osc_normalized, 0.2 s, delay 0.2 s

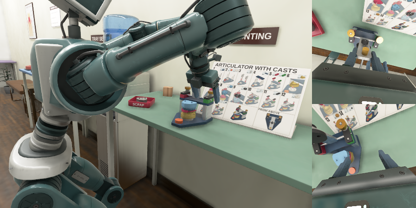R 491 -128 140, 47 17 -86, 30 -95 -2, 84. L 534 -4 241, -1 0 -100, 41 -91 0, 40. Base. Camera -4 -703 313, 41 87 -28, 91 -42 4

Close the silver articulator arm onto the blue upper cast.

[0.121, -0.203, 0.034, -0.032, 0.114, -0.072, -0.53, 0.000, 0.000, 0.000, 0.000, 0.000, 0.000, 0.30, 0.000, 0.000, 0.000]
